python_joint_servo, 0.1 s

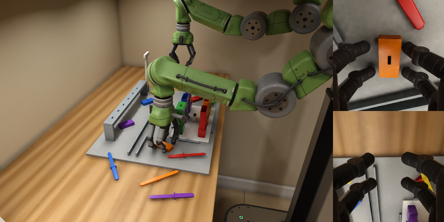R joints 14 -10 73 44 129 137 -65, 507 -303 140, 0 0 -100, -100 0 0, 32, tips 18 -24 147, 18 24 146, -18 24 147, -18 -24 147. L joints -3 -7 34 75 134 128 27, 477 176 25, 0 0 -100, 35 94 0, 38, tips 18 24 147, 18 -31 147, -18 -25 147, -18 26 147. Torso joints 820. Base. Camera 297 865 549, 21 -85 -49, -97 -24 0
right.servo_j([0.243, -0.177, 1.278, 0.769, 2.244, 2.384, -1.141])
right.gripper.move(0.032)
right.move_thumb(0.018, -0.024, 0.147)
right.move_index(0.018, 0.024, 0.146)
right.move_middle(-0.018, 0.024, 0.147)
right.move_ring(-0.018, -0.024, 0.147)
left.servo_j([-0.052, -0.115, 0.594, 1.310, 2.344, 2.240, 0.463])
left.gripper.move(0.038)
left.move_thumb(0.018, 0.024, 0.147)
left.move_index(0.018, -0.031, 0.147)
left.move_middle(-0.018, -0.025, 0.147)
left.move_ring(-0.018, 0.026, 0.147)
torso.move(0.820)
base.move(0.000, 0.000, 0.000)

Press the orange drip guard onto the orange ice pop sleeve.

right.servo_j([0.242, -0.172, 1.276, 0.766, 2.244, 2.384, -1.140])
right.gripper.move(0.033)
right.move_index(0.018, 0.024, 0.147)
left.servo_j([-0.051, -0.113, 0.589, 1.307, 2.346, 2.231, 0.466])
left.gripper.move(0.019)
left.move_thumb(0.018, 0.018, 0.147)
left.move_index(0.018, -0.018, 0.146)
left.move_middle(-0.018, -0.020, 0.147)
left.move_ring(-0.018, 0.019, 0.147)
